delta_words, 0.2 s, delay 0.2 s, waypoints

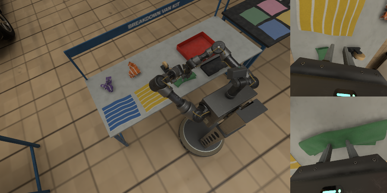R 294 1379 877, 0 100 0, 88 0 48, 44. L 113 1261 805, -19 93 32, -46 -37 81, 28. Base. Camera 1407, -8 89 45, 100 9 0

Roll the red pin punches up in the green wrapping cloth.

R left 3 down 3 away 6 L right 0 tipaway 0 B499500500
